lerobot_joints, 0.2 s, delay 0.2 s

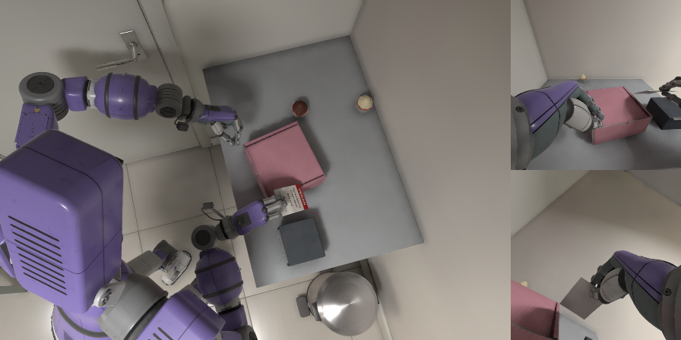R joints 17 25 -54 115 -84 -88 88, 417 -159 177, 77 -43 -47, 39 -26 88, 0, tips 15 42 124, 24 54 125, 6 53 125, -10 42 57. L joints 80 52 -85 103 84 -26 30, 478 57 169, -18 -55 -81, -91 40 -7, 0, tips 15 -42 124, 24 -52 125, 6 -50 125, -10 -41 61. Torso joints 500. Base. Camera 230 -224 1250, 20 16 -97, 63 -78 0
{"right_j1.pos": 17.5, "right_j2.pos": 25.0, "right_j3.pos": -54.4, "right_j4.pos": 115.0, "right_j5.pos": -83.7, "right_j6.pos": -87.7, "right_j7.pos": 87.6, "right_grip.pos": 0, "right_thumb_x.pos": 15.0, "right_thumb_y.pos": 41.5, "right_thumb_z.pos": 123.9, "right_index_x.pos": 23.5, "right_index_y.pos": 53.9, "right_index_z.pos": 125.0, "right_middle_x.pos": 6.1, "right_middle_y.pos": 53.0, "right_middle_z.pos": 125.3, "right_ring_x.pos": -9.7, "right_ring_y.pos": 41.8, "right_ring_z.pos": 57.4, "left_j1.pos": 80.3, "left_j2.pos": 52.3, "left_j3.pos": -85.3, "left_j4.pos": 103.1, "left_j5.pos": 83.7, "left_j6.pos": -26.4, "left_j7.pos": 30.4, "left_grip.pos": 0, "left_thumb_x.pos": 15.4, "left_thumb_y.pos": -42.2, "left_thumb_z.pos": 124.0, "left_index_x.pos": 23.6, "left_index_y.pos": -51.7, "left_index_z.pos": 125.3, "left_middle_x.pos": 5.6, "left_middle_y.pos": -49.6, "left_middle_z.pos": 124.6, "left_ring_x.pos": -9.8, "left_ring_y.pos": -41.1, "left_ring_z.pos": 60.6, "t1.pos": 499.6, "forward.pos": 0.0, "left.pos": 0.0, "turn_left.pos": 0.0}

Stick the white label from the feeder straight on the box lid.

{"right_j1.pos": 29.0, "right_j2.pos": 12.5, "right_j3.pos": -54.4, "right_j4.pos": 99.7, "right_j5.pos": -81.2, "right_j6.pos": -83.5, "right_j7.pos": 86.3, "right_grip.pos": 0, "right_thumb_x.pos": 15.4, "right_thumb_y.pos": 46.8, "right_thumb_z.pos": 122.2, "right_index_x.pos": 23.1, "right_index_y.pos": 51.8, "right_index_z.pos": 124.5, "right_middle_x.pos": 5.8, "right_middle_y.pos": 48.6, "right_middle_z.pos": 123.0, "right_ring_x.pos": -9.7, "right_ring_y.pos": 41.1, "right_ring_z.pos": 58.2, "left_j1.pos": 80.4, "left_j2.pos": 52.3, "left_j3.pos": -85.3, "left_j4.pos": 103.2, "left_j5.pos": 83.6, "left_j6.pos": -26.4, "left_j7.pos": 30.5, "left_grip.pos": 0, "left_thumb_x.pos": 15.3, "left_thumb_y.pos": -45.7, "left_thumb_z.pos": 123.0, "left_index_x.pos": 23.4, "left_index_y.pos": -50.1, "left_index_z.pos": 124.5, "left_middle_x.pos": 5.6, "left_middle_y.pos": -48.3, "left_middle_z.pos": 124.0, "left_ring_x.pos": -9.8, "left_ring_y.pos": -40.6, "left_ring_z.pos": 59.9, "t1.pos": 499.2, "forward.pos": 0.1, "left.pos": 0.0, "turn_left.pos": 0.0}
